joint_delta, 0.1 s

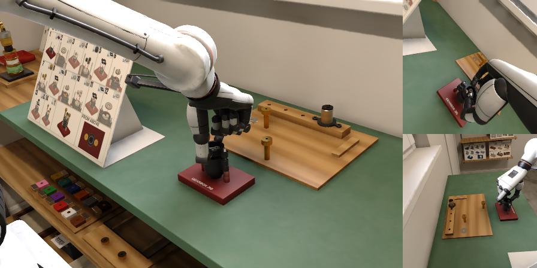R joints 20 -4 128 35 42 -87, 527 -56 79, 0 1 -100, 92 39 1, 23, tips 24 37 154, 24 99 157, 9 64 89, -14 61 80, -31 59 72. Torso joints 391. Base. Camera -20 -633 566, 58 65 -49, 71 -70 -8

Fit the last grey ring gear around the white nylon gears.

R500500500500500501485t501507498i501493498m500500500r500500499l501500500 B500500500
